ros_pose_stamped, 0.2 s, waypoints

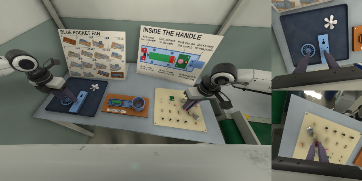R 360 -290 21, 0 0 -100, -6 100 0, 13. L 400 383 45, 0 0 -100, -15 -99 0, 62. Base. Head 0 55. Camera 142 0 497, 57 0 -82, 0 -100 0
right_pose: {position: {x: 0.3600, y: -0.2902, z: 0.0208}, orientation: {x: -0.033, y: 0.999, z: 0.001, w: 0.001}}
right_gripper: {position: 0.0134}
left_pose: {position: {x: 0.3997, y: 0.3826, z: 0.0449}, orientation: {x: 0.997, y: -0.075, z: -0.001, w: 0.001}}
left_gripper: {position: 0.0619}
base: {forward: 0.0000, left: 0.0000, turn_left: 0.000}
head: {pan: 0.000, tilt: 0.960}

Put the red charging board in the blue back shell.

right_pose: {position: {x: 0.3632, y: -0.2787, z: 0.0282}, orientation: {x: -0.033, y: 0.999, z: 0.000, w: 0.000}}
right_gripper: {position: 0.0075}
left_pose: {position: {x: 0.3997, y: 0.3827, z: 0.0448}, orientation: {x: 0.997, y: -0.075, z: -0.001, w: 0.001}}
